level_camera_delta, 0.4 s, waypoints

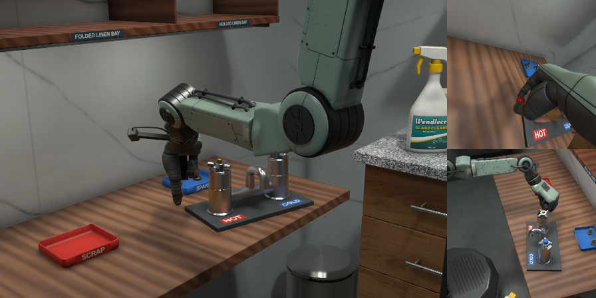R -109 450 1150, 1 100 0, -6 0 100, 7, tips 20 38 148, 22 73 150, 9 54 76, -13 52 68. Camera 517, 0 29 96, 100 1 0

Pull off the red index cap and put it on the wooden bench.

R500541500500500500493t501510497i501490497m500500500r500500501
